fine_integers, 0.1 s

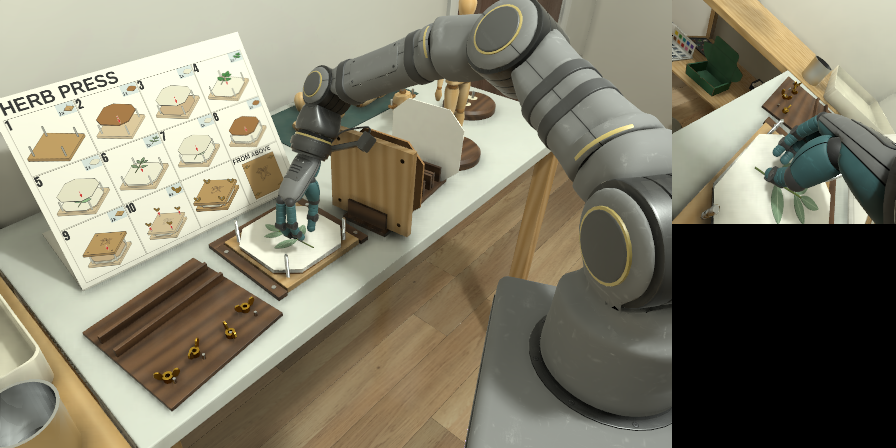R 475 -199 56, -13 6 -99, 38 92 0, 15, tips 13 26 105, 18 53 105, 4 53 105. Base. Camera 186 409 586, 29 -74 -61, -94 -34 -2
47522,-19884,5621,-5821,-29479,-445,1460,1258,2568,10495,1806,5281,10514,382,5294,10539,0,0,0

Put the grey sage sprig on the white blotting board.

47507,-19897,9189,-5800,-29472,-455,1464,1255,2581,10494,1810,5288,10513,385,5291,10537,-3,-2,1
